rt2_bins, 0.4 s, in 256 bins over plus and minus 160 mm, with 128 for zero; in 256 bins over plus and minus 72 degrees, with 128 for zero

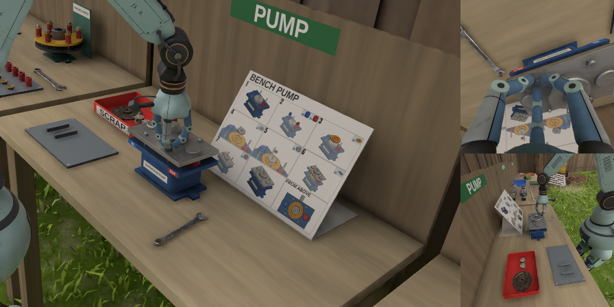R 399 -134 150, 7 6 -100, 75 65 9, 15, tips 0 -15 147, 13 8 147, -14 8 146. Base. Camera -324 -1022 758, 64 60 -48, 73 -68 12

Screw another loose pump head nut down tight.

0 128 128 125 121 126 211 228 128 128 128 128 128 128 128 128 128 128 128 128
